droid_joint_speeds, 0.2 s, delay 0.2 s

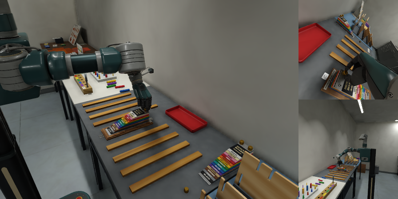R joints 93 17 -116 85 -99 100 -21, 543 -98 98, -1 -1 -100, -2 -100 1, 3, tips 10 33 124, 19 58 126, 6 45 75, -10 41 66, -21 40 60. Torso joints 766. Base. Camera 119 -808 598, 47 74 -47, 85 -53 0

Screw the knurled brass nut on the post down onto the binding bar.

[0.00, 0.00, 0.00, 0.00, 0.00, 0.00, -0.01, 0.92, -0.009, -0.049, 0.010, -0.010, 0.054, 0.009, 0.000, 0.000, 0.000, 0.000, 0.000, 0.000, 0.000, 0.000, 0.000, 0.000, 0.000, 0.000, 0.00]
